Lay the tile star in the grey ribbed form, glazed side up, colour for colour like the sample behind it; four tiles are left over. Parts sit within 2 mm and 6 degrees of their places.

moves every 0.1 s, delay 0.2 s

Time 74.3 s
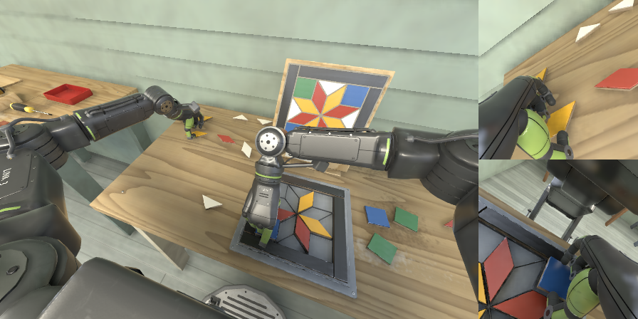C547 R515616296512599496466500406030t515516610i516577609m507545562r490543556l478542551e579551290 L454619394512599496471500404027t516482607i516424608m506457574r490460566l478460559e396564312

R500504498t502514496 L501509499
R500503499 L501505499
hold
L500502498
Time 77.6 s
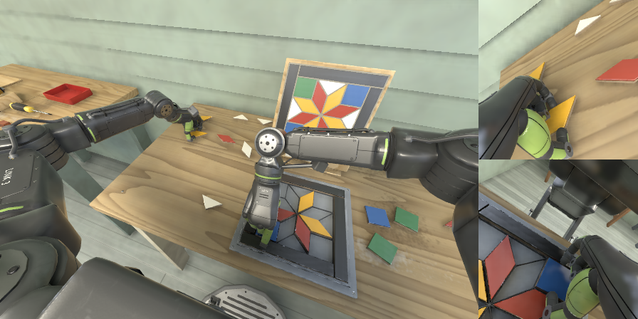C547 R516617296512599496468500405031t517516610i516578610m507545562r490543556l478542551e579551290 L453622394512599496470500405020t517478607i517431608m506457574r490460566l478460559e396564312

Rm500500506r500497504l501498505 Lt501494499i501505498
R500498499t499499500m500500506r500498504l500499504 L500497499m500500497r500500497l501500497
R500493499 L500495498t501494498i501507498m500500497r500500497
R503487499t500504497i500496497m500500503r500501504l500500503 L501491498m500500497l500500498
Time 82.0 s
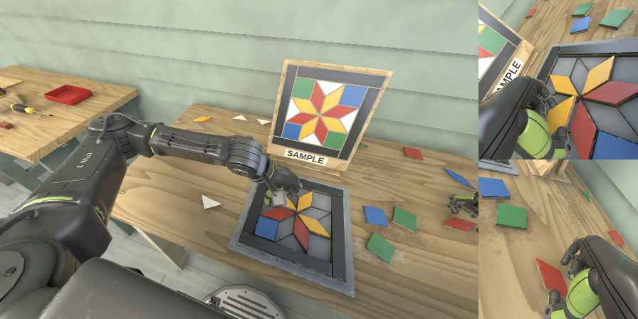C547 R643619301488599495460500592026t516519606i516575607m507544574r490541566l479539560e629554216 L526616316505599489409500458018t517477607i517431608m506455563r490458556l478459551e427569329

R499507500 L499507499
R499505500 L499505500
R499502500500500499500
hold
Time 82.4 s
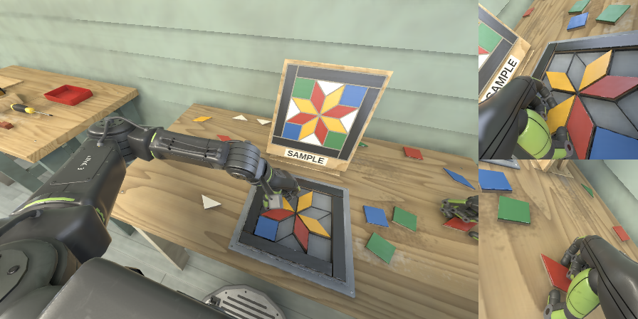C547 R642623300488599495461500592026t516519606i516575607m507544574r490541566l479539560e629556216 L526620316505599489409500459018t517477607i517431608m506455563r490458556l478459551e427571328

hold
R499498500500499500500t500499500 Lt499496498i501506498
R499495500t501504500i501495500 L499500500t500499500i500502500
R499495500500499500500 Lt500501500i500499500
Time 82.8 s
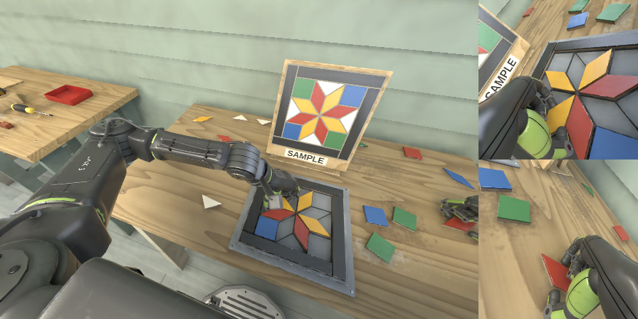C547 R643623301489599495461500592026t516519606i516575607m507544574r490541566l479539560e629556217 L526620316506599489409501459018t517477606i517431608m506455563r490458556l478459551e427571329

Lt500504500i500497500
Rt500502500i500495500
hold
Rt500498500i500499500 Lt499500500i499498500m500501502r500501502l500501501
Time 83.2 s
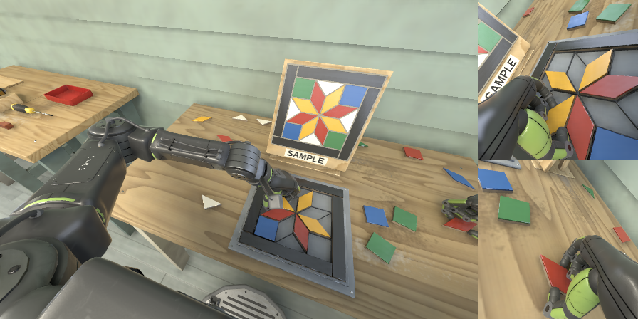C547 R643622300489599495460500591021t517522606i517571607m507544574r490541566l479539560e629555217 L526620316506599489409501459020t517478606i517430608m506455563r490458556l478459551e427571328

Rt500501499i501498498m500500498r500500498l500500498 Lm500501506r500501504l500501503
Rt500505499i501496498m500500497r500500497 Li500499500m500502507
Rm500500497l500500497 L499498499t500499500m500501507r500501506l501501506
R499495499t500506499i500494499m500500497r500500497 L499492499m500500505l501500504
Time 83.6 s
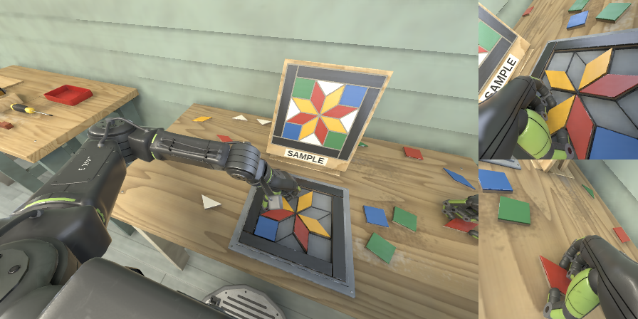C547 R643622300489599495460500591021t517521606i517569607m507544574r490541566l479539559e629555216 L526621316505599489409500459023t517480606i516427608m506456565r490459558l478459552e427571328

R498491499t501506498m500500497r500500497l501500498 L498487501t500502500i500498500m500499504r500501505
R498487500i501493498m500500497l501501498 L493488509r500500502l500500502
R497485500m500500497r500500497l501501498 L487491519500499500500r500500502
R486487501t500506498m500500497l500500498e499494496 L481489529
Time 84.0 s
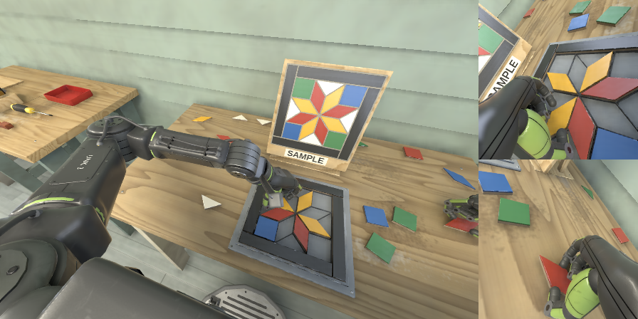C547 R642621300489599495460500591019t517523607i517569608m507544569r490540562l479540556e629555216 L526618316505599489409500459023t517480606i517426608m506457573r490460564l479460557e426570328

R473490502 L476487537500498500500
R459489503m500500497r500501497l500500498 L473490544500497500500l501501501
R447488503500499501500 L470496548
R438491504 L469498550500498500500
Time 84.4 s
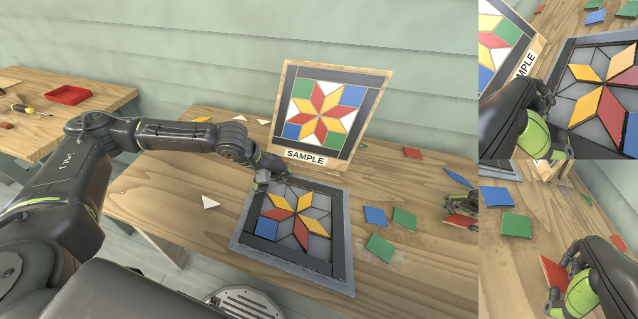C547 R637616301489599495460500591019t517523607i517569608m507544566r490540559l479540554e629553213 L519613328506599489410500457026t517482606i517425608m506456574r490460566l478460559e418566326

R434496505m500501498r499501499l500501499 L469499550500497500500
R432498505e500495505 L470500550500497500500
R431498505500499501500e500491514 L470500550500497500500
R431498505r500501499l500501499e500490521 L469501550500497500500
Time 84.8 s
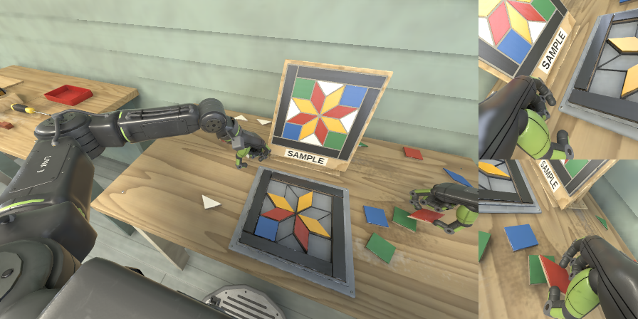C547 R612613303489599495459501591019t517523607i517569608m507544563r490541557l479541552e629553210 L506612350506599489412500453026t517482606i517425608m506456574r490460566l479461559e409564323

R431499504 L470504548500497500500
R431499504 L474507541e504500502
R433501504500499501500 L479511534501499500500e507504503
R441504503 L484508526501498500500e507506503
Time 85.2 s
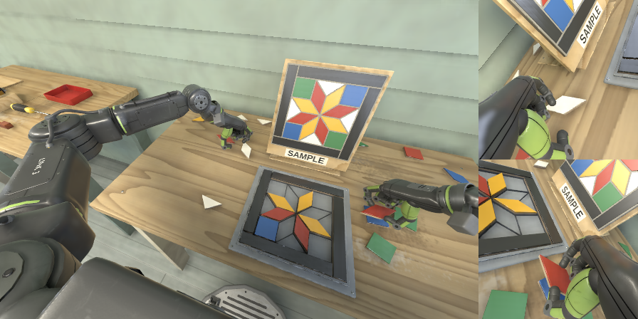C547 R582613305489599494458501591019t517523607i517569608m507545562r490542556l478542551e629549218 L493613372507599489414500449026t517482606i517425608m506456574r490460566l479461559e408565322

R451507503 L488506518e506503503
R463507502 L493502511
R474504500 L496499506
R484501500
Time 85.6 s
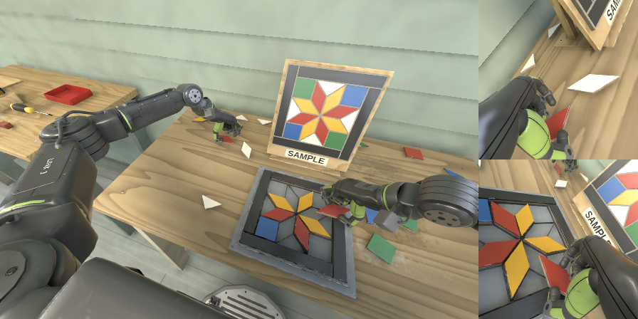C547 R557615306489599494457501590019t517523607i517569608m507545562r490543556l478542551e626545237 L485618384507599489415500447026t517482606i517425608m506456574r490460566l479461560e411566323

R491500500
hold
hold
hold
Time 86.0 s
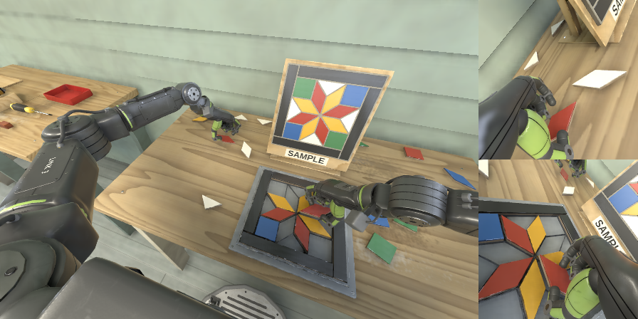C547 R548616307489599494457500590019t517523607i517569608m507545562r490543556l478542551e624546244 L484618386507599490415500447026t517482606i517425608m506456574r490460566l479461560e412566323

hold
hold
L501499499
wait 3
R500501499500498500500 L498503501500498500500
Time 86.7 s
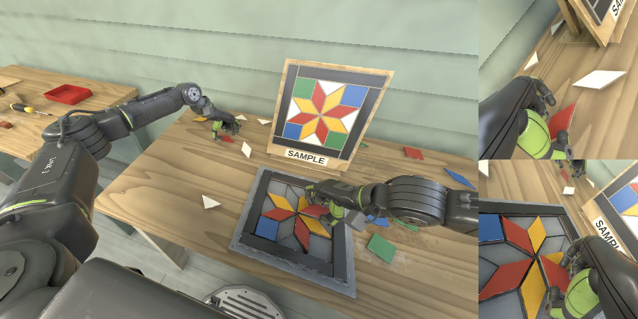C547 R548617307489599494457500590019t517523607i517569608m507545562r490543556l478542551e624546244 L484618386507599490415500447026t517482606i517425608m506456574r490460566l479461560e412566323

R501502499 L496507502500496500500
R501504500 L497510501
R500505499501499500500 L499510500
R500504499 L500508500
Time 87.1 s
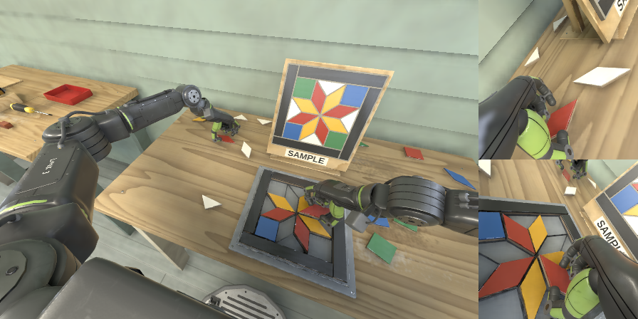C547 R548617307489599494456500590019t517523607i517569608m507545562r490543556l478542551e624546244 L483620387507599490417500444026t517482606i517425608m506456574r490460566l479461560e412567323

R500502499500500500500 L500505499
R500501499 L500502499
hold
Li499499500
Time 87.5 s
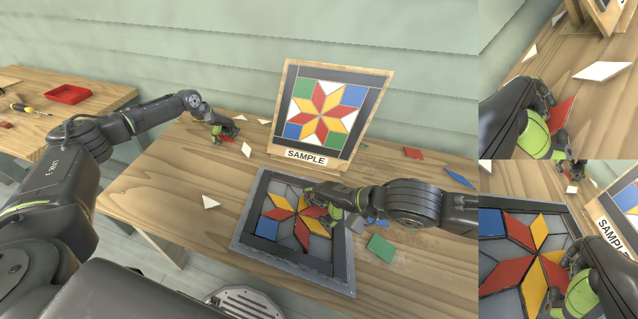C547 R548619307489599495455500589019t517523607i517569608m507545562r490543556l478542551e624547245 L483623387507599490417500444026t516481606i517425608m506456574r490460566l479461560e412569323

hold
Lt499500500
R500500499
R501499499
hold
R500499499500501499500t498506498 Lt499501501
R500500499
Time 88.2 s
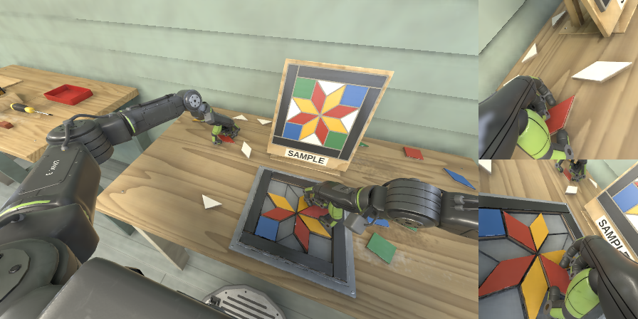C547 R549619308489599495455500589019t517523607i517569608m507545562r490543556l478542551e624548245 L483623387507599490417500444026t516481606i516425607m506456574r490460566l479461560e412569323

R500501500
hold
hold
R500500499500501500500
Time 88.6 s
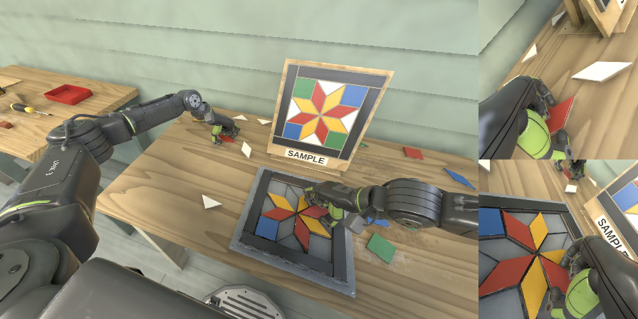C547 R549619308489599495456500590019t516523607i517569608m507545562r490543556l478542551e624548245 L483623387507599490417500444026t516482606i516424607m506456574r490460566l479461560e412569323

R500499499500502500500
R499499499499503500500 Li500500501
R499499500t501506497
R499500500500501500500 L499502499
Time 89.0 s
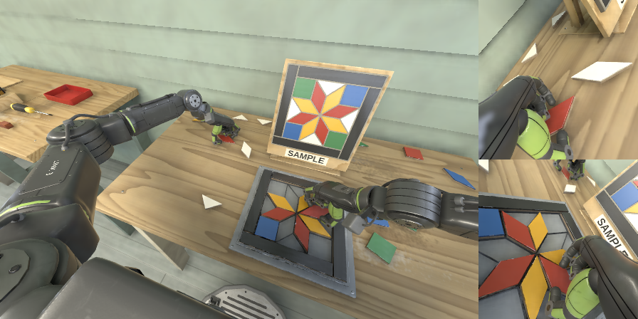C547 R549619308489599495457500590019t516523607i517569608m507545562r490543556l478542551e624548245 L483623387507599490417500444026t516482606i516424607m506456574r490460566l479461560e412569323

R500501499
R500501499
hold
hold
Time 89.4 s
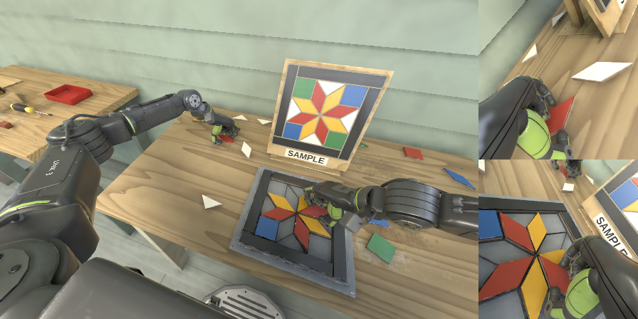C547 R548619308489599495459500591019t516523607i517569608m507545562r490543556l478542551e624548245 L483623387507599490417500444026t516482607i516425608m506456574r490460566l479461560e412569323

R500500499t500505498i501494499 L498498499
R500499499t500502500i500498500 L498495499t501495500i501505500
Rt500499500i500501500 L498495499
Rt500496500i500503500 Li501506499
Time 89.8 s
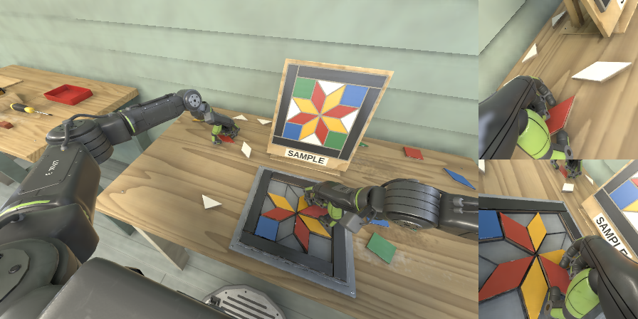C547 R548619308489599495459500591019t517523607i517569608m507545562r490543556l478542551e624548245 L483623387507599490417500444026t516482607i516424608m506456574r490460566l479461560e412569323

Li500505500
Rt500498500 Lt500501500i500501500
Li500502499
Rt500501500i499501500 Lt500498499i501503498m500500497r500500498l500500498
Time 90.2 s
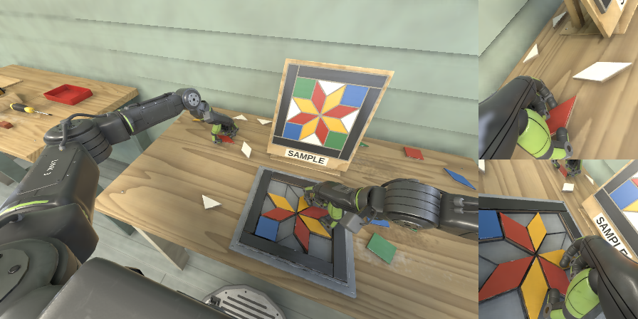C547 R548619308489599495459500591024t517520607i517571607m507545562r490543556l478542551e624548245 L483622387507599490417500444019t517478607i517431608m506456574r490460566l479461560e411568323

Ri499502500 Lt500495498i501505497r500500497
R500498499 L500498499i501504498m500500497l501500497
R500493499 L500495499t500494499i501506499m500500497r500500497l501499497
R501488498t499495500i499506500m500499503r500499502l500499501 L500491499i501507499m500500497r500500497
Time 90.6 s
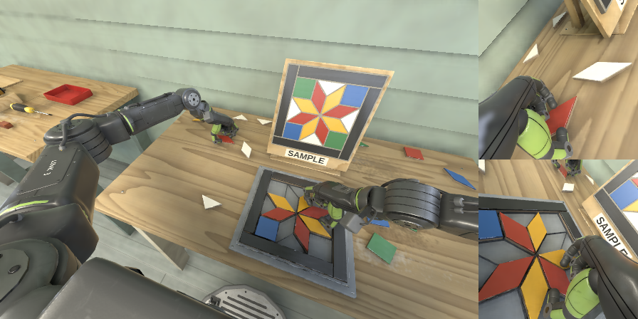C547 R548619307489599495459500591023t517520607i517572607m507545562r490543556l478542551e624548245 L483622387507599490417500444018t517478606i517431607m506456571r490460564l479461558e411568323

R509488493500498500500t498490506i498510507m500498507r500497503l501498505e504490487 L500488499t500494498m500500497l500500498
R518490487500495500500m500498507r500498506l500499503 L502486497500501500500i501508498m500500497r500500497l500500498
R528488482500493500500t499495505m500499507r500499504l501499506 L508487490500504500500
R535487477500491500500m500501505l500499504 L514490481500507500500i501508497m500500497r500499497l500499498
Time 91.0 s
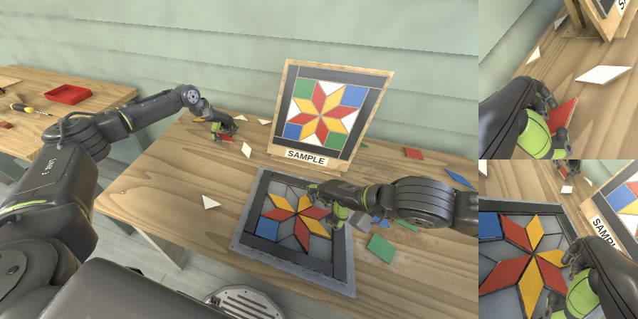C547 R551615306489599494457500590033t515514610i515581612m507543567r490540558l478540554e625546242 L483619387507599490417500445018t517477607i517431608m506456568r490460561l479460555e411568322

R541492473500489500500m500501504r500500502 L522489470500511500500
R544501471500488500500r500500502l500499502 L528488462500514500500m500500497r500499498l500499498
R539508473500488500500r500500502 L533492456500517500500
R532512478500490500500r500500502 L536497453500519500500e511498506
